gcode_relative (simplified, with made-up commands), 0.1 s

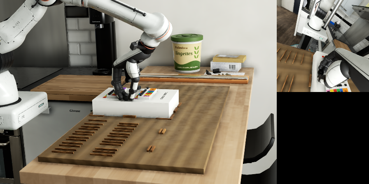R 578 36 100, -1 -3 -100, -89 45 0, 17, tips 21 47 177, 34 87 179, 9 85 177, -14 61 79, -31 60 72. Base. Camera 1033 -1577 544, -24 94 -25, 97 24 -4

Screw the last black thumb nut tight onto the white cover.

G91 G1 X0.4 Y-0.2 Z0.0 A0.2 B-0.1 C-1.3 S4.2
M100 (thumb) -2.0 -7.0 2.0
M100 (index) 1.1 6.0 2.0
M100 (middle) 0.0 3.0 1.0
